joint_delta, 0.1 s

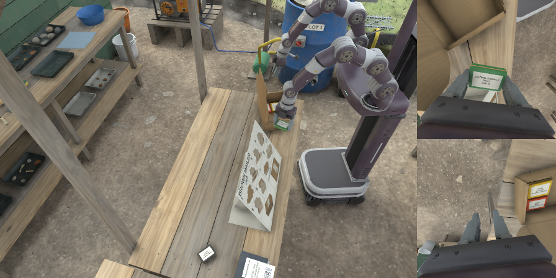R joints 5 18 34 96 2 21 -7, 475 -220 138, 20 0 -98, -1 100 0, 30. L joints 0 33 18 91 -10 34 63, 502 214 134, 7 10 -99, -82 57 -1, 71. Torso joints 781. Base. Camera 800 1260 1288, 6 -65 -76, -100 0 -8

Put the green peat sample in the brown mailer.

R500499500501499499501500 L436500504504508478402492 B500500500
